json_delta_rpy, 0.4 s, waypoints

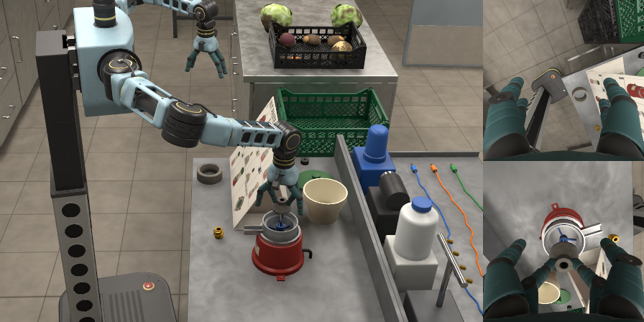R 487 -407 223, 0 0 -100, -85 52 0, 108, tips 18 -62 131, 19 62 131, -19 20 134, -19 -19 135. L 420 294 320, 0 0 -100, 81 -58 0, 112, tips 19 66 131, 19 -66 131, -19 -66 131, -19 66 131. Base. Camera -1 -1744 1292, 22 81 -55, 97 -25 2

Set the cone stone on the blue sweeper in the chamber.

{"right": {"position": {"x": -0.1, "y": 0.5, "z": -59.8}, "rotation": {"roll": 0.0, "pitch": -0.1, "yaw": 0.0}, "grip": 0.97, "index": {"index_x": 0.0, "index_y": 0.5, "index_z": -0.1}, "middle": {"middle_x": 0.0, "middle_y": -14.5, "middle_z": -4.1}, "ring": {"ring_x": 0.0, "ring_y": 14.5, "ring_z": -4.3}}, "left": {"position": {"x": -0.1, "y": 0.2, "z": -0.1}, "rotation": {"roll": 0.1, "pitch": 0.0, "yaw": -0.1}}, "base": {"forward": 0.1, "left": -0.1, "turn_left": 0.0}}
